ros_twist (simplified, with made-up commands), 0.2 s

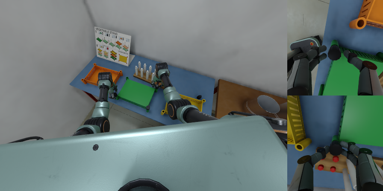R 563 -179 94, 0 -1 -100, 32 95 -1, 24, tips 0 -21 145, 12 20 146, -12 19 146. L 524 197 93, 0 0 -100, 96 -29 0, 43, tips 0 31 145, 12 -30 146, -12 -30 147. Base. Camera 117 -6 827, 45 -5 -89, -11 -99 0

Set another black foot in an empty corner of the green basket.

right_twist: {linear: {x: -0.002, y: 0.003, z: -0.001}, angular: {x: 0.00, y: 0.00, z: -2.06}}
right_gripper: {position: 0.009}
right_thumb: {thumb_x: 0.000, thumb_y: 0.000, thumb_z: 0.000}
right_index: {index_x: 0.000, index_y: 0.000, index_z: 0.000}
right_middle: {middle_x: 0.000, middle_y: 0.000, middle_z: 0.000}
left_twist: {linear: {x: 0.000, y: 0.000, z: 0.000}, angular: {x: 0.00, y: 0.00, z: 0.00}}
left_gripper: {position: 0.044}
left_thumb: {thumb_x: 0.000, thumb_y: 0.000, thumb_z: 0.000}
left_index: {index_x: 0.000, index_y: 0.000, index_z: 0.000}
left_middle: {middle_x: 0.000, middle_y: 0.000, middle_z: 0.000}
cmd_vel: {linear: {x: 0.000, y: 0.000}, angular: {z: 0.00}}
